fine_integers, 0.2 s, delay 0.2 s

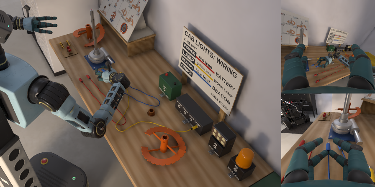R 544 -98 54, 34 87 -35, 93 -36 0, 23, tips 19 -20 131, 19 20 131, -19 9 128, -19 -9 128. L 436 89 361, 53 -84 -7, -79 -53 31, 112, tips 19 66 131, 19 -66 131, -19 -66 131, -19 66 131. Base. Camera -453 -914 1180, 61 34 -72, 50 -87 1
54362,-9830,5374,-17769,-12192,-12392,2332,1854,-1994,13123,1857,1957,13097,-1857,919,12849,-1857,-853,12848,43589,8911,36092,17274,-6172,13472,11170,1858,6612,13103,1857,-6615,13100,-1857,-6615,13100,-1857,6616,13100,0,0,0

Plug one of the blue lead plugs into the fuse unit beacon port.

53782,-15517,11776,-21419,-11392,-11957,2392,1854,-2029,13170,1857,2007,13111,-1857,-723,11983,-1857,777,11981,43582,8900,36095,17285,-6175,13471,11170,1858,6612,13103,1857,-6616,13100,-1857,-6616,13100,-1857,6616,13100,11,-2,-2
